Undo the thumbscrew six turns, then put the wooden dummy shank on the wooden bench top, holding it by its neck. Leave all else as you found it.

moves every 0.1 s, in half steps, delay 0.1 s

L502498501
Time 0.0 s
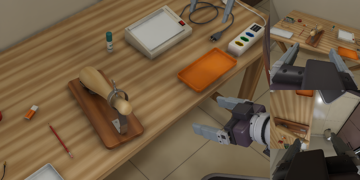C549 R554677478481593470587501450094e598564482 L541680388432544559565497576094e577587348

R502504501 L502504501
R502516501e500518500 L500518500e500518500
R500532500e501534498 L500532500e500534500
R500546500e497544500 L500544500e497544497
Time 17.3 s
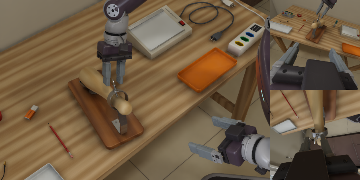C549 R481714444492592461588525541034e544624471 L540700388432544559565497576094e577607348

R502498501500500500475
hold
hold
hold
R502498501501492506500
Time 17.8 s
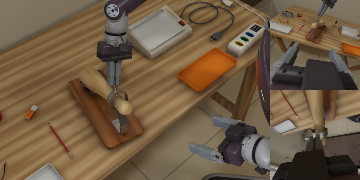C549 R481714444492592461588524540008e544624471 L540700388432544559565497576094e577607348

R502498501504454521500
R502496501507414536500
R502496501510396544500
R502498501511392547500
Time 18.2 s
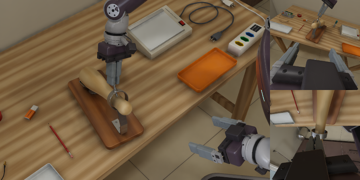C549 R481714444492592461565535568008e544624471 L540700388432544559565497576094e577607348

R503498500510392544500
R504498501510394544500
R503498503509394546500
R503498503509392546500
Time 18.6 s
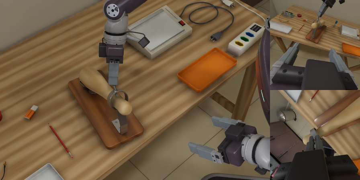C549 R481714444492592461481537591008e544625471 L540700388432544559565497576094e577607348

R502498501512392546500
R502500501512394546500
R502498501509394546500
R502498504509394546500
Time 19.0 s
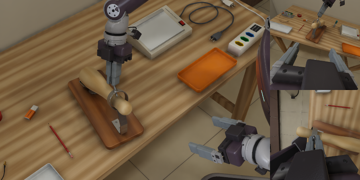C549 R481714444492592461412511545008e545626471 L541700388432544559565497576094e577607348

R500498503509394546500
R500498503510400542526
R502498501507438526500
R502498501502480510500
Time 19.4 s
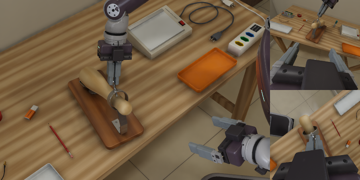C549 R481714444492592461408479468020e545627471 L540700388432544559565497576094e577607348

R502498501500498503500
R504498501500508497500
R504498501495546481500
R502498501490586464500
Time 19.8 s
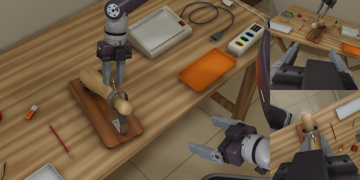C549 R481714444492592461411476461034e545626471 L540700388432544559565497576094e577607348

R502498501490604456500
R503500503491608454500
R503498503491608454500
R503498500490606456500
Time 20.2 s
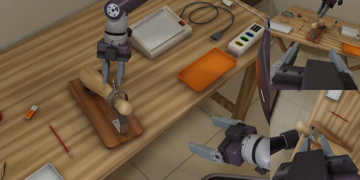C549 R481714444492592461406506533034e545626471 L540700388432544559565497576094e577607348

R503498500490606456500
R504498501490606456500
R502498501490606456500
R502498501489608453500
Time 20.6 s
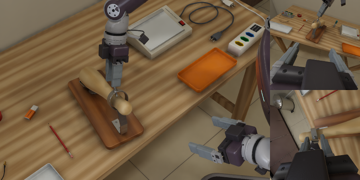C549 R481714444492592461466534588034e545625471 L540700388432544559565497576094e577607348

R502498501488608454500
R502498501490606456500
R503498503490606456500
R504498501490600458475
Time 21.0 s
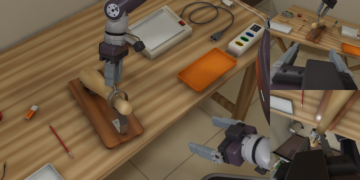C549 R481714444492592461553537577034e544624471 L540700388432544559565497576094e577607348

R502498501494562475500
R502498501499520492500
hold
R503498500500492503500
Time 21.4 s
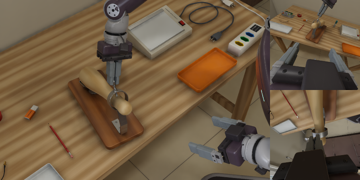C549 R481714444492592461588525541008e544624471 L540700388432544559565497576094e577607348

R503498500502454520500
R502498501508412538500
R502498501510396544497
R502498501509394546500
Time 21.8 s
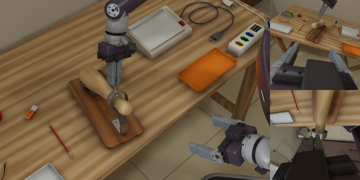C549 R481714444492592461564534568008e544624471 L540700388432544559565497576094e577607348

R502498501509392546500
R502498501509392546505
R502498501509394546500
R503498503509394546500
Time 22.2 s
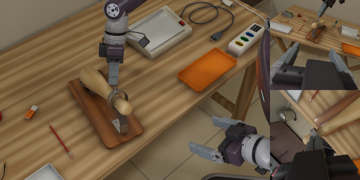C549 R481714444492592461480537591008e544625471 L540700388432544559565497576094e577607348

R503498503512394546497
R503498503512394546500
R502498501509392546504
R502498501509392546500
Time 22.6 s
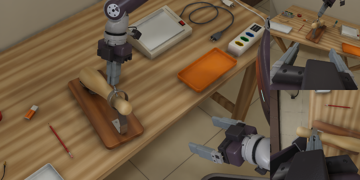C549 R481714444492592461412512546005e545626471 L540700388432544559565497576094e577607348

R500498503511394547500
R500498503510402544500
R500498503507438526500
R502498501
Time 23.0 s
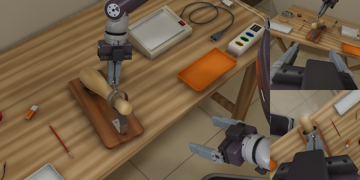C549 R481714444492592461408478468008e545627471 L540700388432544559565497576094e577607348

R502498501500498503500
hold
hold
R502498501500500500526
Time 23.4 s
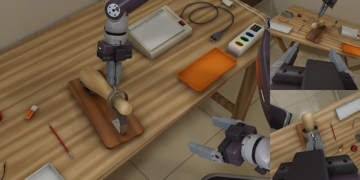C549 R481714444492592461412475459008e546627471 L540700388432544559565497576094e577607348

hold
hold
hold
R503498500498508496500
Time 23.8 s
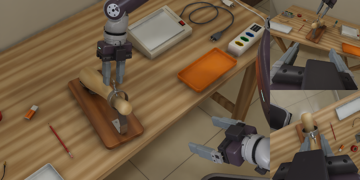C549 R481714444492592461412475459034e546627471 L540700388432544559565497576094e577607348

R503498500495546481500
R503498503492586465500
R503498503491604457500
R502498501490606456500
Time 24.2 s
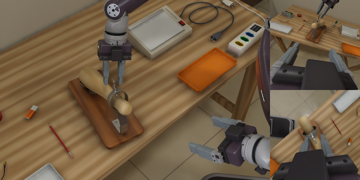C549 R481714444492592461401488492034e545626471 L540700388432544559565497576094e577607348

R503498500488606454500
R504500501489608453500
R503500503491608454500
R502498501490606456500
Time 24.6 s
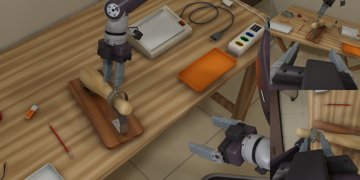C549 R481714444492592461429522567034e545626471 L540700388432544559565497576094e577607348

R503498500490606456500
R502498501490606456500
R503498503490606456500
R502498501490608456500
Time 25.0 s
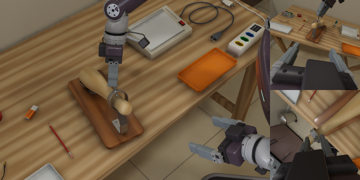C549 R481714444492592461510539591034e544625471 L540700388432544559565497576094e577607348

R502498501490608456500
R503498500490600458475
R503498500493560474500
R503498503496520492500
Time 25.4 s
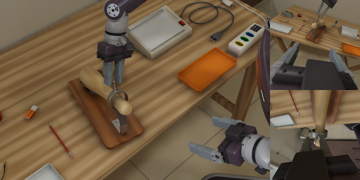C549 R481714444492592461583528549013e544624471 L540700388432544559565497576094e577607348

hold
R502498501502492504500
R503498500505454519500
R503498500507414536500
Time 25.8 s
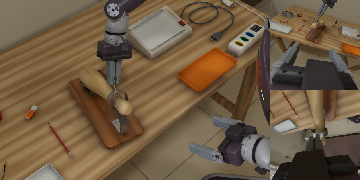C549 R481714444492592461587526543008e544624471 L540700388432544559565497576094e577607348

R502498501510396544500
R502498501511392547500
R502498501509392546500
R502498501510392544500
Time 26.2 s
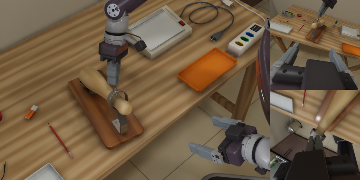C549 R481714444492592461525540588008e544625471 L540700388432544559565497576094e577607348

R503498503510394544500
R503498503509394546500
R503498503511392547500
R503498503512392546500
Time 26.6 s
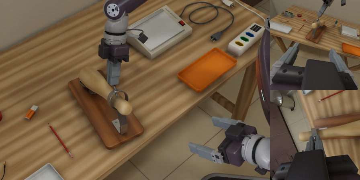C549 R481714444492592461440527576008e545626471 L540700388432544559565497576094e577607348

R502498501510394544500
R500498503509394546500
R500498503511394547500
R500498503510400544526
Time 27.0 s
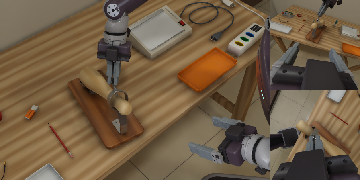C549 R481714444492592461400494506008e545627471 L540700388432544559565497576094e577607348

R502498501507438526500
R502498501501480508500
hold
R504498501500508497500
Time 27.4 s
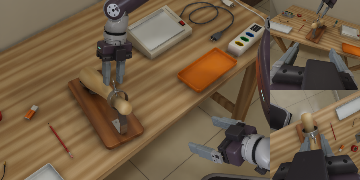C549 R481714444492592461412475459034e546627471 L540700388432544559565497576094e577607348

R504498501497546482500
R502498501492586462500
R502498501490604456500
R502498501490608456500
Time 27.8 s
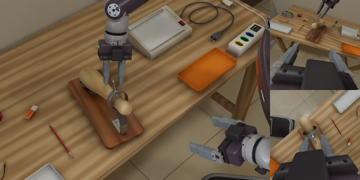C549 R481714444492592461401488492034e545627471 L541700388432544559565497576094e577607348

R502498501490608456500
R504498501491606454500
R504498501491606454500
R502498501490606456500
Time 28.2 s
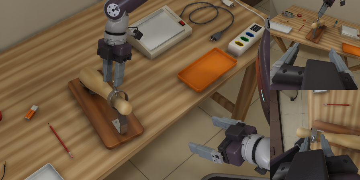C549 R481714444492592461429522567034e545625471 L540700388432544559565497576094e577607348

R502498501490608456500
R503500503488608454500
R502498501490606456500
R503498500490606456500
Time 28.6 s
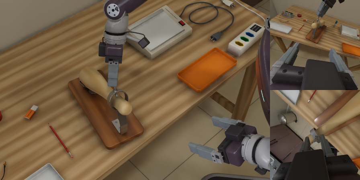C549 R481714444492592461511540591034e544625471 L540700388432544559565497576094e577607348

R503496500490606456500
R503498503490600458500
R503498503493562474500
R502498501
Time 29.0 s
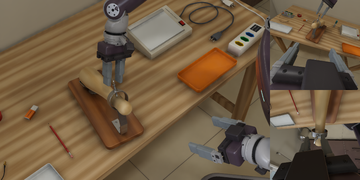C549 R481714444492592461583528549034e544624471 L540700388432544559565497576094e577607348

R502498501500502500500
hold
R503498500500500500475
hold
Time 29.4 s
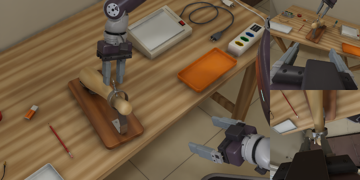C549 R481714444492592461588525541034e544624471 L540700388432544559565497576094e577607348

hold
hold
R502498501499500502497
hold
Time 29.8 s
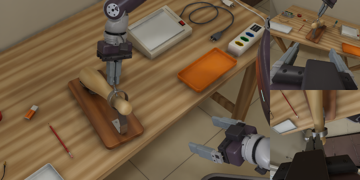C549 R481714444492592461588524541008e544624471 L540700388432544559565497576094e577607348

R502498501502492504503
R502498501505454519500
R502498501507414536500
R502498501508396545500
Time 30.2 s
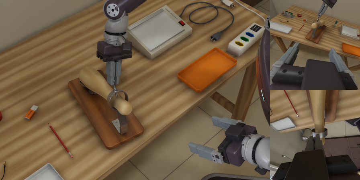C549 R481714444493592461579529554008e544624471 L540700388432544559565497576094e577607348

R502498501509394546500
R502498501511394547500
R502498501511392547500
R503498503510392544500
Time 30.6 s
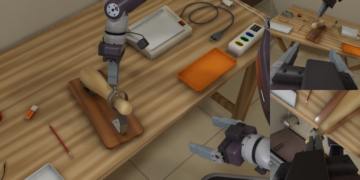C549 R481714444492592461503539592008e545625471 L540700388432544559565497576094e577607348

R503498503510394544500
R503498503509394546500
R502498501511392547500
R502498501511392547500
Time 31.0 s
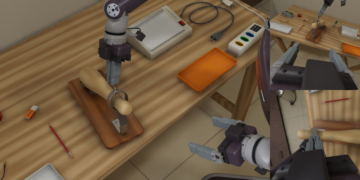C549 R481714444492592461424520562008e545626471 L540700388432544559565497576094e577607348

R500498503510394544500
R500498503510394544500
R502498501509400543526
R502498501506438528500
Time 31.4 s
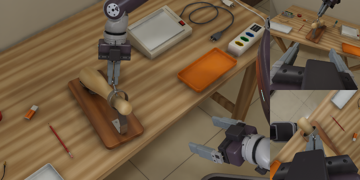C549 R481714444493592461402486485008e545627471 L540700388432544559565497576094e577607348

hold
hold
R504498501500508497500
R503498503495546481500
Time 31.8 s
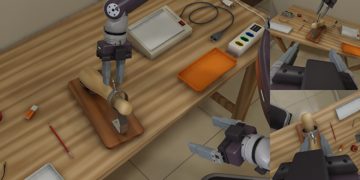C549 R481714444492592461412475459034e546627471 L540700388432544559565497576094e577607348

R502498501490586464500
R502498501490604456500
R502498501491608454500
R504498501491606454500
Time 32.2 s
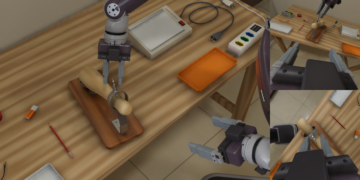C549 R481714444492592461401497513034e545626471 L540700388432544559565497576094e577607348

R504498501490606456500
R502498501490608456500
R502498501490608456500
R502498501490606456500
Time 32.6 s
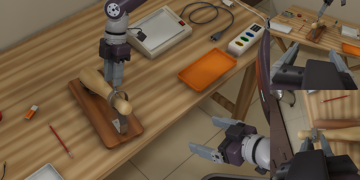C549 R481714444492592461447529580034e545625471 L540700388432544559565497576094e577607348

R502498501488606454500
R504498501488606454500
R504498501491606454500
R502498501491606454500
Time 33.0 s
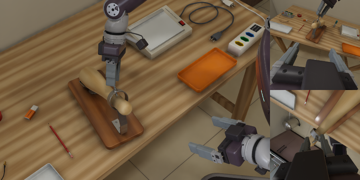C549 R481714444492592461532540586034e545625471 L540700388432544559565497576094e577607348

R502498501490600458475
R502498501494562475500
R502498501498520493500
hold
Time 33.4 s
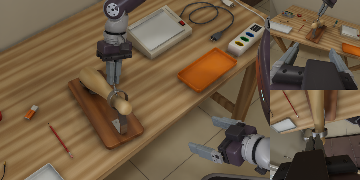C549 R481714444492592461587525542008e544624471 L540700388432544559565497576094e577607348

R503498500500492503500
R502498501505454519500
R502498501508414538500
R502498501508396545500
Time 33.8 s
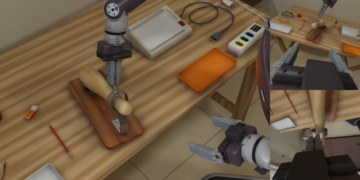C549 R481714444492592461579529554008e544624471 L540700388432544559565497576094e577607348

R502498501509392546500
R502498501511392547500
R503498500510394544500
R504498501510394544500
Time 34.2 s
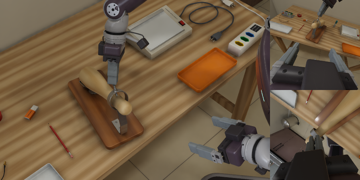C549 R481714444492592461503539592008e545625471 L540700388432544559565497576094e577607348

R503498503509392546500
R503498503509392546500
R502498501512394546500
R502498501512394546500
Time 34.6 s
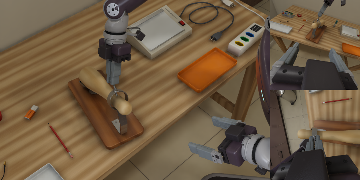C549 R481714444492592461424520562008e545626471 L540700388432544559565497576094e577607348

R500498503509394546500
R500498503509394546500
R500498503509400543500
R502498501506438528500
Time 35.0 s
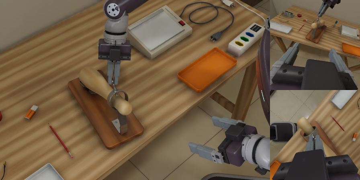C549 R481714444492592461402486486008e546627471 L540700388432544559565497576094e577607348

R502498501502480510500
hold
hold
R502498501500500500526
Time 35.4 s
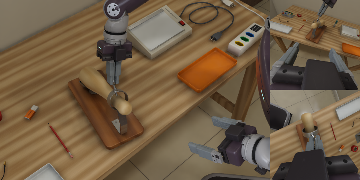C549 R481714444492592461412475459008e546627471 L540700388432544559565497576094e577607348

hold
hold
hold
R504498501498526490500
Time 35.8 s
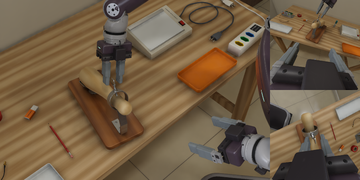C549 R481714444492592461412475459034e546627471 L540700388432544559565497576094e577607348

R504498501494570472500
R502498501491598460500
R502500501490606456500
R502498501490606456500
